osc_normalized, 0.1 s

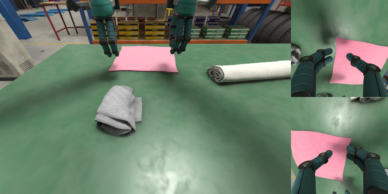R 588 -98 907, 9 4 -99, -99 -11 -10, 35, tips 0 -27 145, 12 26 146, -12 26 146. L 572 106 905, 10 -3 -99, 99 8 10, 35, tips 0 26 145, 12 -26 146, -12 -25 146. Base. Head 0 43. Camera 191 0 1038, 73 0 -68, 0 -100 0

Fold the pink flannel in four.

[-0.018, 0.006, -0.027, -0.001, 0.014, -0.028, 0.39, 0.000, -0.018, 0.001, 0.000, 0.019, 0.000, 0.000, 0.020, 0.000, 0.006, 0.007, -0.025, -0.001, 0.014, -0.028, 0.38, 0.000, 0.025, 0.002, 0.000, -0.016, 0.002, 0.000, -0.023, -0.001, 0.000, 0.000, 0.000, 0.000, 0.000]
